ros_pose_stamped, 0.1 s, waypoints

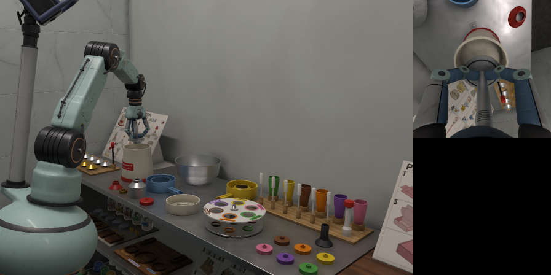R 450 319 192, 0 0 -100, -64 77 0, 11, tips 0 -13 132, 12 6 133, -13 7 132. Base. Camera -540 -1193 567, 67 71 -20, 73 -69 1
pose: {position: {x: 0.4499, y: 0.3189, z: 0.1921}, orientation: {x: -0.342, y: 0.940, z: -0.001, w: 0.002}}
gripper: {position: 0.0115}
thumb: {thumb_x: 0.0000, thumb_y: -0.0135, thumb_z: 0.1318}
index: {index_x: 0.0116, index_y: 0.0063, index_z: 0.1328}
middle: {middle_x: -0.0127, middle_y: 0.0070, middle_z: 0.1324}
base: {forward: 0.0000, left: 0.0000, turn_left: 0.000}

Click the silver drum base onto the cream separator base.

pose: {position: {x: 0.4511, y: 0.3191, z: 0.1871}, orientation: {x: -0.342, y: 0.940, z: -0.001, w: -0.002}}
gripper: {position: 0.0000}
thumb: {thumb_x: 0.0000, thumb_y: -0.0073, thumb_z: 0.1276}
index: {index_x: 0.0004, index_y: 0.0011, index_z: 0.1254}
middle: {middle_x: -0.0022, middle_y: 0.0021, middle_z: 0.1252}
base: {forward: -0.0006, left: -0.0001, turn_left: 0.000}
